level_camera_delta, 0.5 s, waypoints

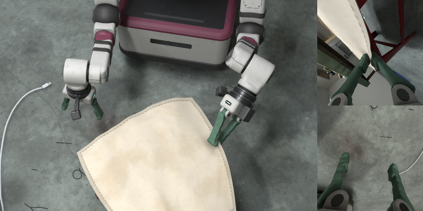R -252 1158 620, -8 100 -3, -96 -7 27, 100. L 134 1005 444, -51 55 -67, 60 78 18, 2. Camera 1297, -1 88 48, 100 1 0

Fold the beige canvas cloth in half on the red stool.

R500500500 L512501508504500488498
